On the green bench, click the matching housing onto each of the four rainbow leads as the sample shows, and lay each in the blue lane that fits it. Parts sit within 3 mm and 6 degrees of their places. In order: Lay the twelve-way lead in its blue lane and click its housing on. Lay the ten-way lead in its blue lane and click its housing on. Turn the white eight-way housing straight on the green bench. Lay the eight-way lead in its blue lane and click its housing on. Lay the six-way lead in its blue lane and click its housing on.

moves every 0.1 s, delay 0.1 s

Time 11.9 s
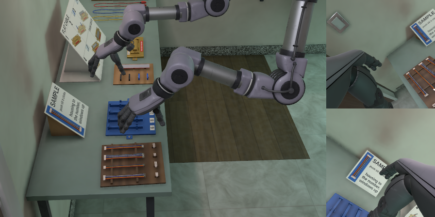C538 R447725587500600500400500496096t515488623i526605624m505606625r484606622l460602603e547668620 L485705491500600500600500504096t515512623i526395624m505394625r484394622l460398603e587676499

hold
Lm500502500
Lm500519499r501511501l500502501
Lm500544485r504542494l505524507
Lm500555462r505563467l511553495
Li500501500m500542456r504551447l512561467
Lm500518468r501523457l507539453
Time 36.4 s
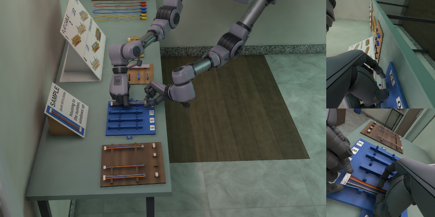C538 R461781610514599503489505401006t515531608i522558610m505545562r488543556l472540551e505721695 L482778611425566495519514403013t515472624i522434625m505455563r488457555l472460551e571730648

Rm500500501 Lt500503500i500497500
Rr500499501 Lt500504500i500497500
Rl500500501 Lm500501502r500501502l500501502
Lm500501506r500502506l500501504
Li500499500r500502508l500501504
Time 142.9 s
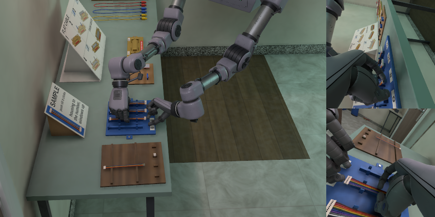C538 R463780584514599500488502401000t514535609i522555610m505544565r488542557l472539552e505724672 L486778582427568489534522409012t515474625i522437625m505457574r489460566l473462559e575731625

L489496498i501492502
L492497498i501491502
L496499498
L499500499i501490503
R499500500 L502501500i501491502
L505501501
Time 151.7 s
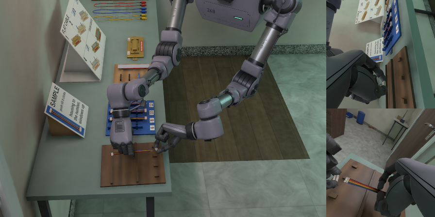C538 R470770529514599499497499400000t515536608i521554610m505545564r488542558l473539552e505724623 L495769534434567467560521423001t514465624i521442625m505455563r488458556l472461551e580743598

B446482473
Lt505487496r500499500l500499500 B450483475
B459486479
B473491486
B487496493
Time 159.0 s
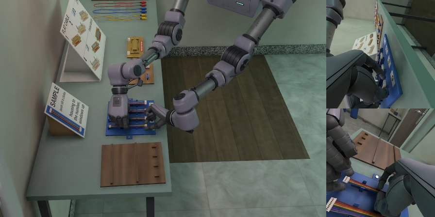C538 R464780573514599498488499401000t515536609i521554610m505545564r488543557l472540552e507723661 L484778574425566500518521404009t515470624i522436626m505456569r489460562l473462556e570722607

L509500500r500500503
L513500500
L511500500501497500500m500500501l500500501
L507500498502494500500
L505501496502491500500
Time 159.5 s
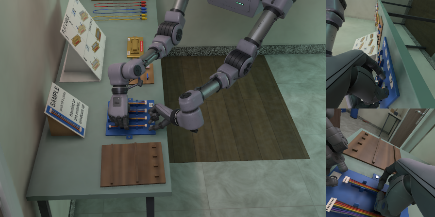C538 R464780573514599498488499401000t515536609i521554610m505545564r488543557l472540552e507723661 L488778573425567499521522405009t515471624i522436626m505456574r489460566l473462559e574728609

L503500494502490500500
L502501495503491500500
L501501495502492500500
L500501497501494500500
L498500498
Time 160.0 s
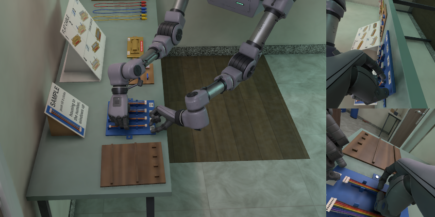C538 R464780573514599498488499401000t515536609i521554610m505545564r488543557l472540552e507723661 L489778570427567489536525410009t515471624i522436626m505456574r489460566l473462560e579734614

hold
hold
hold
L500501502
Rt500503499 L499500502
L497500501
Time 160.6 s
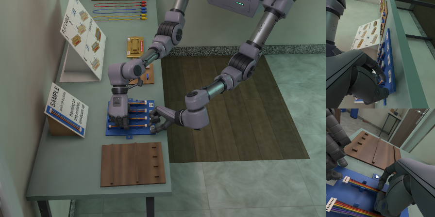C538 R464780573514599498488499401000t515536609i521554610m505545564r488543557l472540552e507723661 L489778570427567489537525411009t515471624i522436626m505456574r489460566l473462560e579735614

L496500500
L496499500
L495498501
L493498500
L491497500
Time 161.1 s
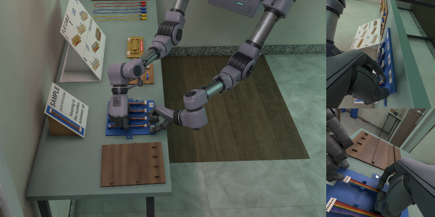C538 R464780573514599498488499401000t514536609i521554610m505545564r488543557l472540552e507723661 L487778570427567489537525411008t515471624i522438625m505456574r489460566l473462560e578734614

L490496500500499501500i500496501
L488496499i501495501
Li501493502
Li501492502
Li501491503
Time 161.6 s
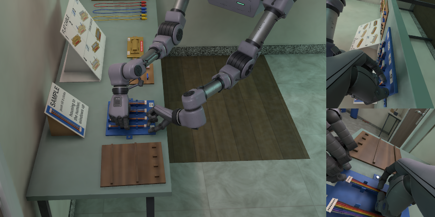C538 R464781573514599498488499401000t514536608i522554610m505545564r488543557l472540552e507723661 L487778571427568489537525411007t515471624i522440624m505456574r489460566l473462560e577732613

Li501490503
Li501489503
L492497499i501489503
L496498500i501488503
L499499500
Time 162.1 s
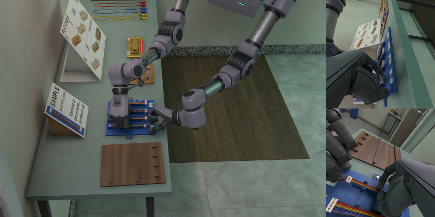C538 R464781573514599498488499401000t514536608i522554610m505545564r488543557l472540552e507723661 L487778570427568489537525411008t515471624i522439625m505456574r489460566l473462560e577732613

L501501501i501489502
R499500500 L504501502i501490502
R500499500 L507500502
R501499500 L508497501i500499500
R502499500t502503499 L506493500i499507499
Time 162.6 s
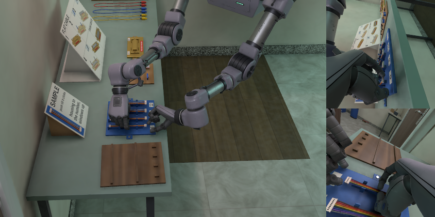C538 R464780573514599498488500401000t515536609i521554610m505545564r488543557l472540552e507723661 L489778571427567488537526411014t515471624i523427627m505456574r489460566l473462560e580735615

Rt501501500i500498499 L504490500i499508498
Rt500500499i500501500 L504489500t500501500
Rt499499499 L506486500t500505500i500499499
Ri500502500 L509483500t500508500i501493500
R500499500t500497500i500504500m500500502r500499502l500499501 L512482501t500511500i501490500
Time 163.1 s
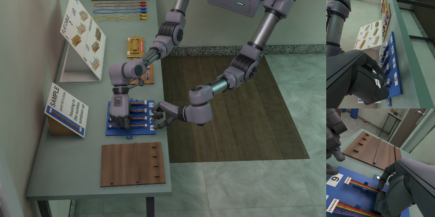C538 R465780573514599498488499401000t515535608i522554609m505545564r488543557l472540552e508724661 L492772571427567488538526411011t515472624i522434625m505456574r489460566l473462560e582738617

Rt501495500i501507500m500499505r500499505l500499504 L512482501t500511500i501489500
R500493500i501507500m500500506r500498506l500498505 L511483501t500509500i501492500
R500483500t501501500i500501500m500500506r500499505l500499504 L510486500t500505500
R500472501t500499500i500502500m500500505r500499504l500499503 L509488500
R499462503t500496500i500504500 L509488500
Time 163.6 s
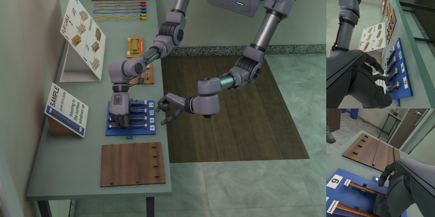C538 R465777573514599498488499401007t515531608i522561609m505544571r489541563l473538557e508724661 L498763571427567488538525411032t515486624i523421626m505456574r489460566l473462560e587741618

R498462505t500491501i501509500 L508491501
R497467505t500490500i501510500l500500501 L505494501
R498476504t500491500i501511500 L503496500
R498483503t500492500i501508500 L503496499
R499492501 L503497500
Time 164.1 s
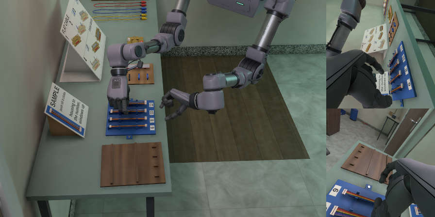C538 R464759575514599497488499401022t515521608i523572609m505544574r489540566l473538559e509724661 L502759571427567488538526411033t515486624i523421626m505456574r489460566l473462560e590742618

Rt500497500
hold
hold
R500500500
hold
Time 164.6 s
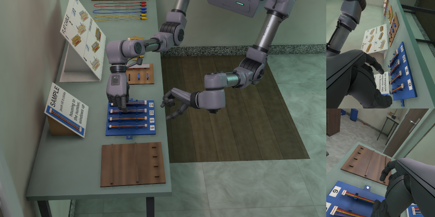C538 R464757575514599498488499401029t515516608i524577610m505544574r489540566l473538559e509723661 L502758571427567488538526411033t515486624i523421626m505456574r489460566l473462560e590742618

hold
hold
hold
hold
hold
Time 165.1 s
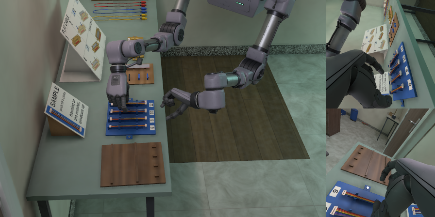C538 R464757575514599498488499401029t515516608i524577610m505544574r489540566l473538559e509723661 L502758571427567488538526411033t515486624i523421626m505456574r489460566l473462560e590742618

done
